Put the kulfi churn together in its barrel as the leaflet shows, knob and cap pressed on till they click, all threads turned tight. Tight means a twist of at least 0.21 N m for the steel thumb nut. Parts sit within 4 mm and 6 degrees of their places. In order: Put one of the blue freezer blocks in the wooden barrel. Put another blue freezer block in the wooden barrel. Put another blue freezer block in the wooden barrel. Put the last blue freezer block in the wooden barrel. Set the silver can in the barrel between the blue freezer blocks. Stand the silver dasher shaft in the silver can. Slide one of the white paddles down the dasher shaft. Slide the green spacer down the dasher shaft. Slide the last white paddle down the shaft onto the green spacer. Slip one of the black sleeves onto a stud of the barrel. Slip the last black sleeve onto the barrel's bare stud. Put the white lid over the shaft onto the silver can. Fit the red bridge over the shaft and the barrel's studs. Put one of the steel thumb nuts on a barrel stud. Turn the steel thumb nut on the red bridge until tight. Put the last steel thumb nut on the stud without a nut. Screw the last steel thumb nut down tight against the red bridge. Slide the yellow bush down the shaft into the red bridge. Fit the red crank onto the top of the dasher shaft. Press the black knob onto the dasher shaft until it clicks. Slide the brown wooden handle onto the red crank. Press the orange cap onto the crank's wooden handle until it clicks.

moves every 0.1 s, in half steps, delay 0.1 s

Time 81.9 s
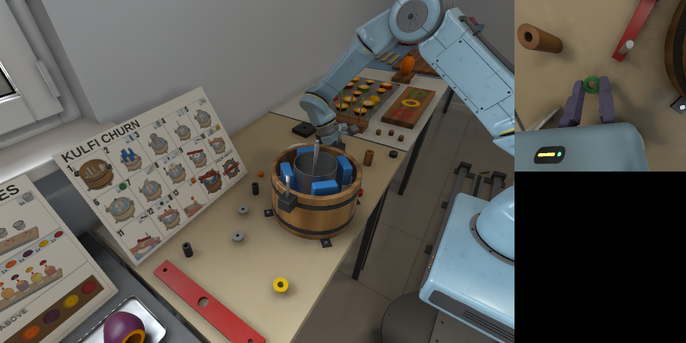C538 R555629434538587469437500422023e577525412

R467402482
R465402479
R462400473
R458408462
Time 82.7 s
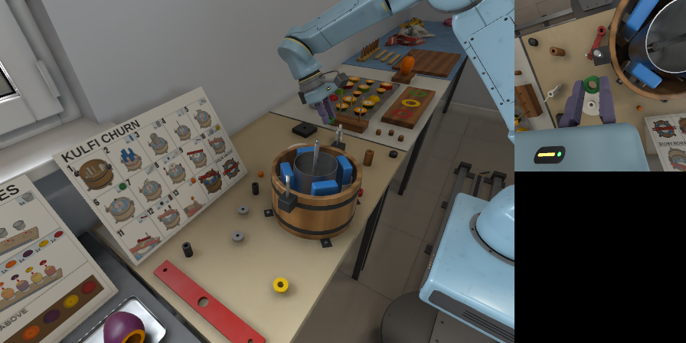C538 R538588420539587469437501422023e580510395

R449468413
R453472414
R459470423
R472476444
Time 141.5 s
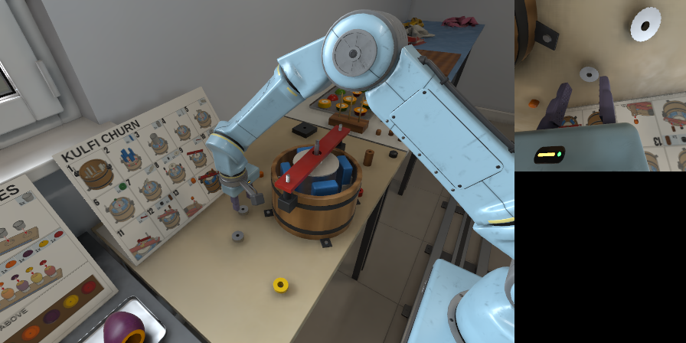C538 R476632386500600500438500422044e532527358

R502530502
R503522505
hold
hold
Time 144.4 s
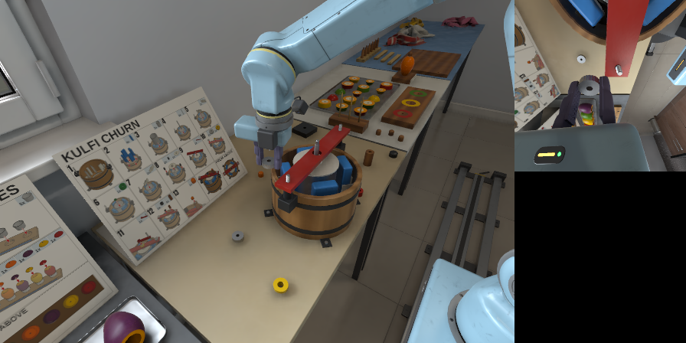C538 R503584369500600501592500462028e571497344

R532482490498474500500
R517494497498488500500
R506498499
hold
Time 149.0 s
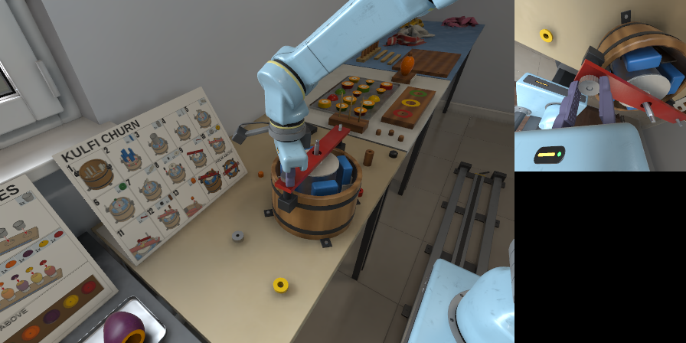C538 R507590370500600500499500600028e558494325

R511504496498594500500
R509502496500572498510
R506504499500544498508
R506504503
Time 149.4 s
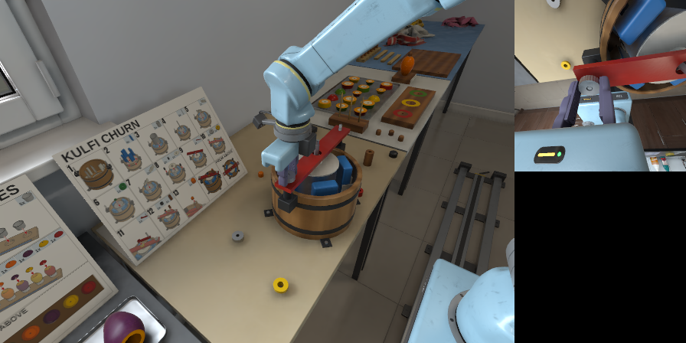C538 R509591369500600500563500578029e558493323

R506500503500504500500
hold
hold
hold
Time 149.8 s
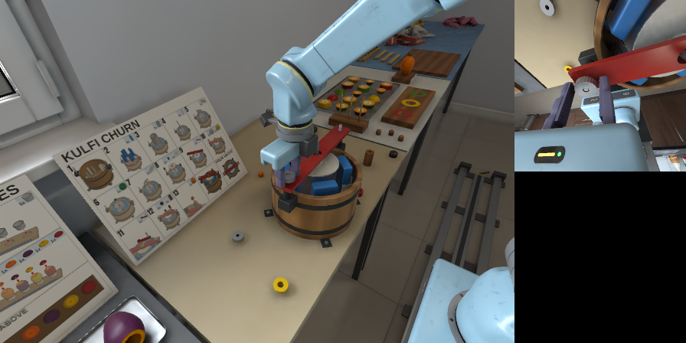C538 R510591370500600500569500572038e558493322

hold
hold
R495500503500476500500
R493500505500448500500
R491500506500422500500
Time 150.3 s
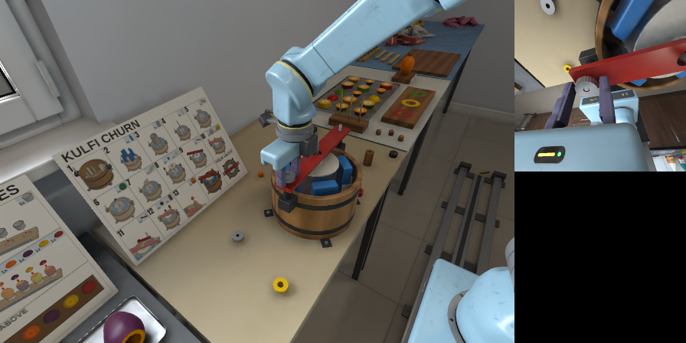C538 R510591370500600500564500577037e558494323

R487500506500404502500
R483500503498394502500
R482500501500390500500
R482500497500388500500
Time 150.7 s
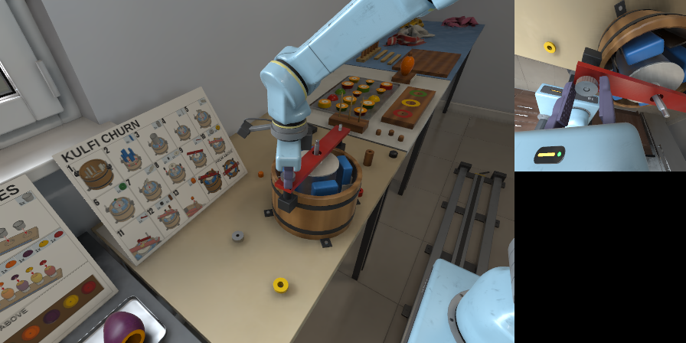C538 R507591371500600500501500600037e558494326

R485500493500388500500
R488500490500386500500
R490500488500388500500e511500518
R491500484500386500500
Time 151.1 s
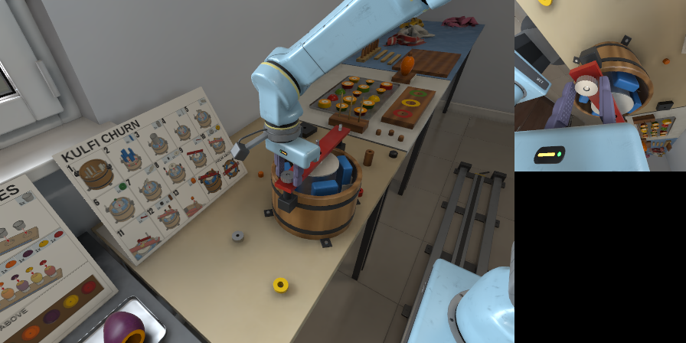C538 R504591369500600500425500567037e559495329

R495500485500386500500
R497500481500388500500
R503500484500392500500
R507500485500392500500
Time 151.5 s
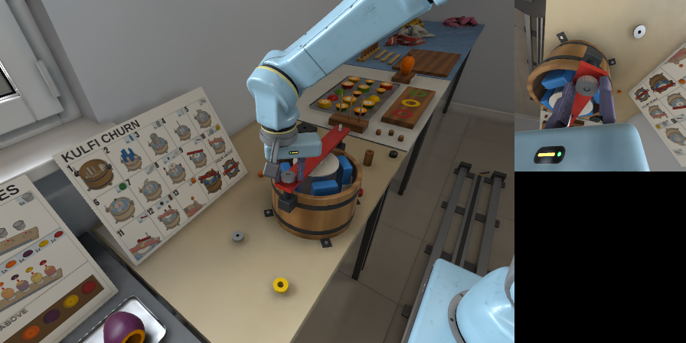C538 R502591366500600500401500487037e562495332

R509500485500392500500
R510500488500392500500
R514500490500396500500
R516500493498396500500
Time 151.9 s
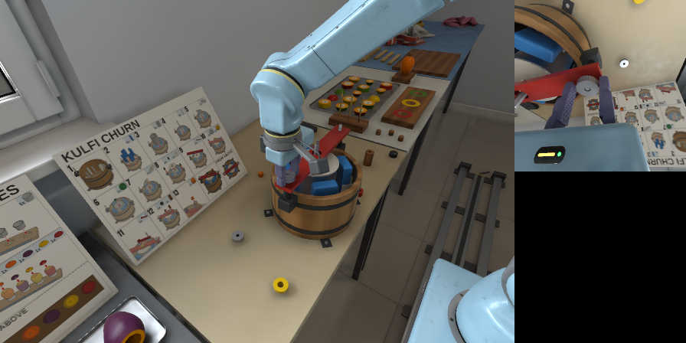C538 R504591363500600500442500419037e565494333

R515500497498398500500e523500517
R516500501500396502500
R517500505500396502500
R515500505500398500500
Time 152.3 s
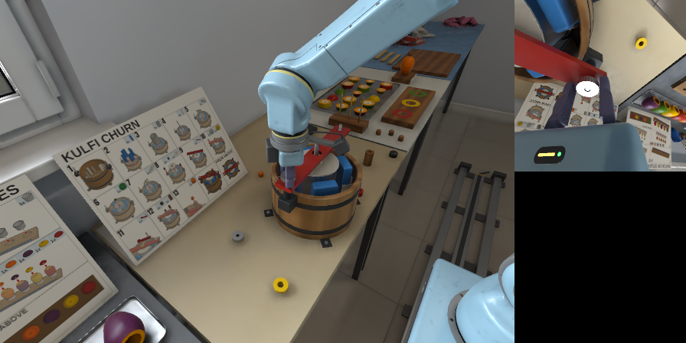C538 R508591362500600500516500401037e570494336

R513502508500398500500
R510500510500396500500
R510500514500396500500
R507500516500398500500
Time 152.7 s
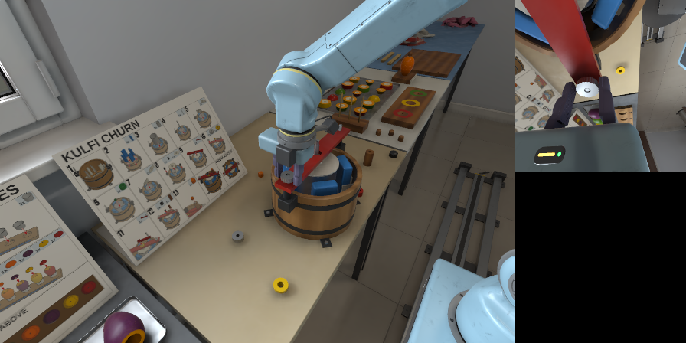C538 R511591364500600500581500442037e574494340

R503500515500396500500e519512538
R499500516500394500500e521516542
R497500516498402500500
R496500511498424500500
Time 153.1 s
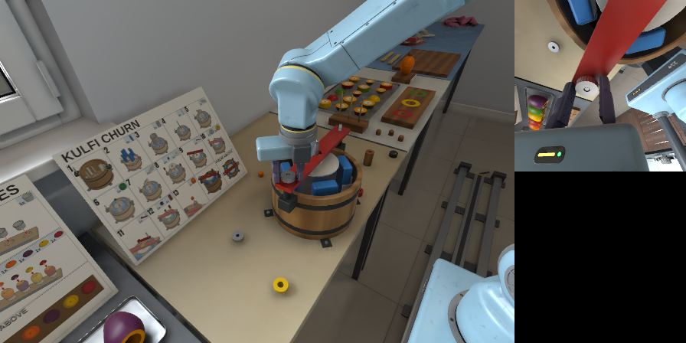C538 R511591367500600500599500517037e578497347

R495500507500452502483
R496500501500480500500
R494500497
hold
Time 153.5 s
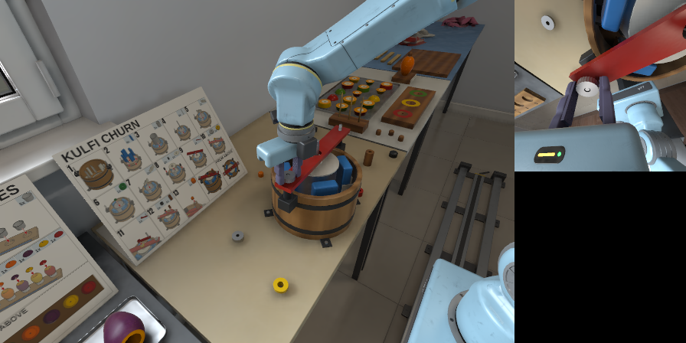C538 R510591368500600500584500554030e579499352

hold
hold
hold
R502500498500524500500
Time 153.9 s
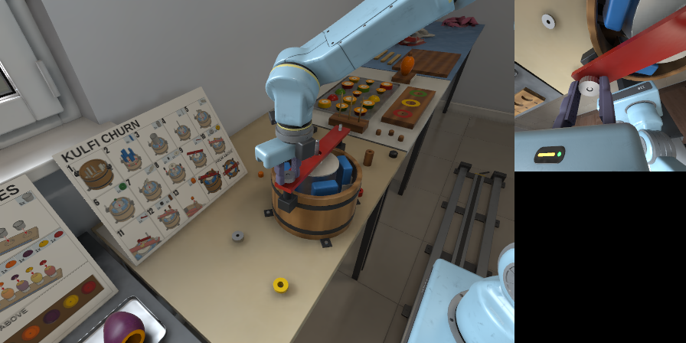C538 R510591368500600500584500554028e578499352

R505500495500552500500
R504500491500580500500
R504500489500600500500
R500502488500608500500
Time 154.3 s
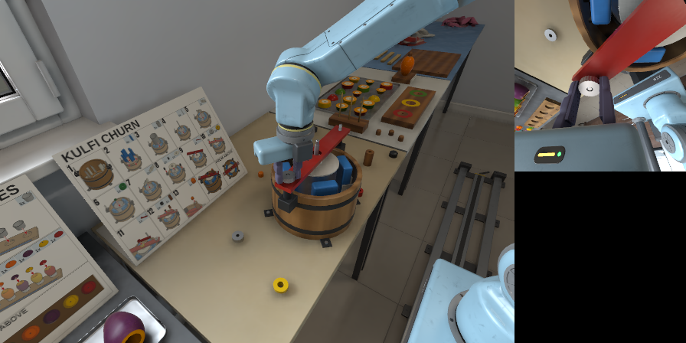C538 R510591367500600500598500521028e577497348

R498502487500608500500
R496502489500604500500
R494502491500604498500
R491502492500606498500
